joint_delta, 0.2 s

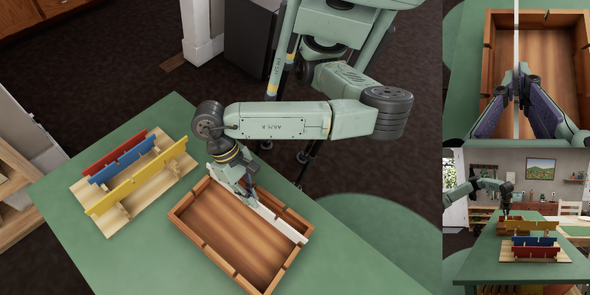R joints -36 116 89 107 87 112 -140, 705 -26 968, 16 55 -82, 96 -28 0, 5. Torso joints 619. Camera 986 11 1620, -50 -22 -84, -42 91 1

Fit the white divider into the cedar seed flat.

R503491512504506494488495
